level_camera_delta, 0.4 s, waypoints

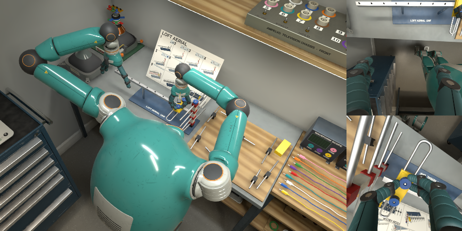R 90 1038 881, 0 100 0, -100 0 6, 15, tips 0 -16 144, 12 15 145, -12 17 146. L -206 852 877, 0 100 0, 80 0 -60, 126, tips 0 75 145, 12 -74 147, -12 -74 147. Base. Camera 1186, 5 78 62, 100 -6 0

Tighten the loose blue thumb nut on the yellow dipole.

R500498500499596500485t500524488i500481492m500478490 L500500501500500500500 B500500500
